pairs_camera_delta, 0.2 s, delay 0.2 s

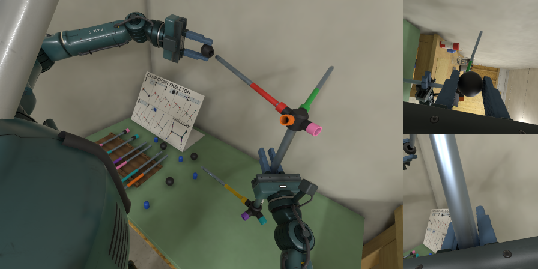R 180 51 528, -7 -80 60, 99 2 13, 18. L 13 -240 539, 94 33 -5, 19 -66 -72, 35. Base. Camera 677, 8 -78 -61

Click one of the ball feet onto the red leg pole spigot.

R: position x=+0 y=+0 z=-1 rotation rx=+0.1 ry=+0.0 rz=+0.0 grip=-18 | L: position x=+10 y=+5 z=-2 rotation rx=+0.1 ry=-0.1 rz=-0.2 grip=-35 | base forward=+0 left=+0 turn_left=+0.0
